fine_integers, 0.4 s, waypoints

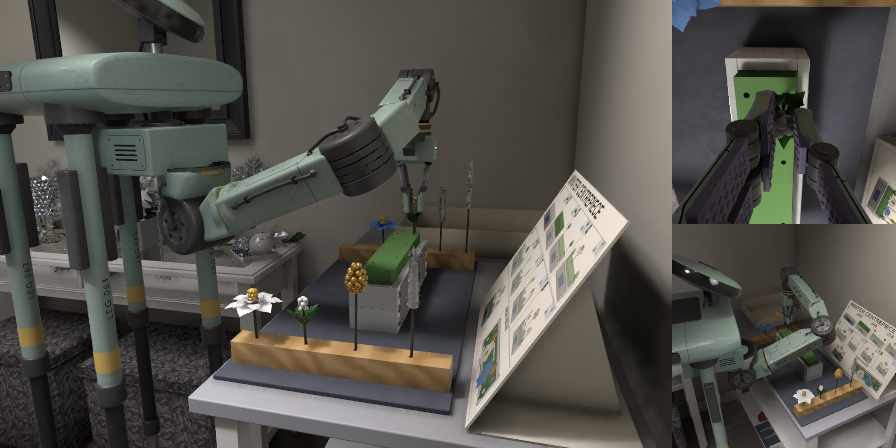R 531 334 175, -1 0 -100, 99 17 -1, 12. Base. Camera 899 -707 383, -46 86 -22, 88 47 -3
53072,33427,17528,-20141,-23945,86,1207,0,0,0

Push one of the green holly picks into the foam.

53072,33436,17134,-20234,-24048,-38,3227,8,-2,0
